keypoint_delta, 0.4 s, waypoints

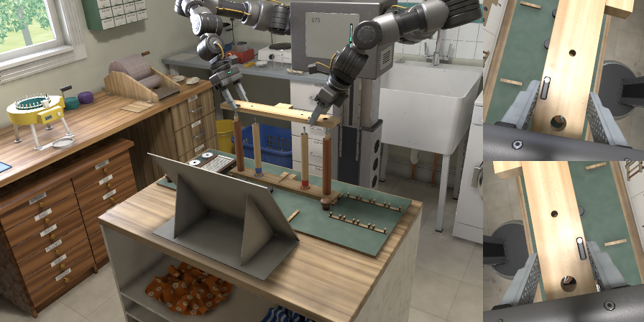R -50 526 1454, 39 87 -30, -58 -1 -81, 56. L 191 527 1281, -40 87 28, 58 1 81, 56. Base. Camera 826, -4 46 89, 100 8 0

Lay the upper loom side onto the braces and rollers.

R506508510498498493510500508 L508508509493498494504499510 B500500500
